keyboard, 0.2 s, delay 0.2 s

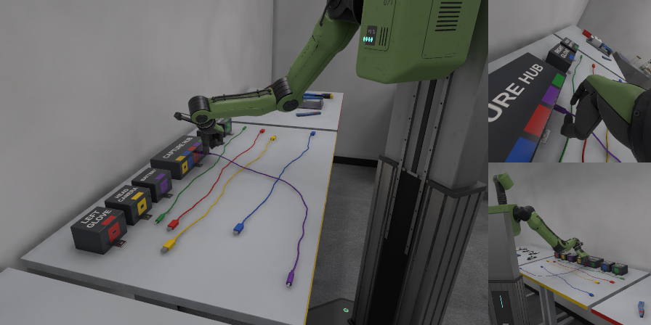R -128 477 1153, -5 100 5, 36 -3 93, 12, tips 17 28 106, 17 66 108, 6 44 74, -10 40 66. Base. Camera 517, 0 41 91, 100 1 0

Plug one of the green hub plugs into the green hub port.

> d5 r5 s9 k1 q6 l2
